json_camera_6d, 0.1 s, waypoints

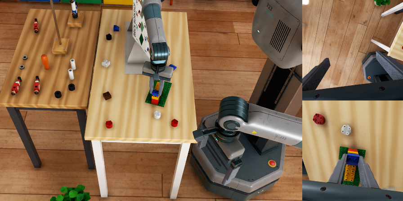R 23 -43 1652, -5 61 79, -96 -25 14, 30. L 194 191 1082, -4 61 79, -44 -72 53, 128. Base. Camera 1365, 5 -61 -79
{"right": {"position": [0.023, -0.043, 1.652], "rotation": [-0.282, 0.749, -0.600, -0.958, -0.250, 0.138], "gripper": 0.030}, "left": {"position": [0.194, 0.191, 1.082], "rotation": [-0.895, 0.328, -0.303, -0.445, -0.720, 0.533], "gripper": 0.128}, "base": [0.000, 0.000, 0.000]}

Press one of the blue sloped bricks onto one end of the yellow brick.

{"right": {"position": [0.023, -0.038, 1.659], "rotation": [-0.286, 0.747, -0.600, -0.957, -0.254, 0.140], "gripper": 0.000}, "left": {"position": [0.194, 0.191, 1.083], "rotation": [-0.895, 0.327, -0.304, -0.444, -0.719, 0.534], "gripper": 0.128}, "base": [0.000, 0.000, 0.000]}
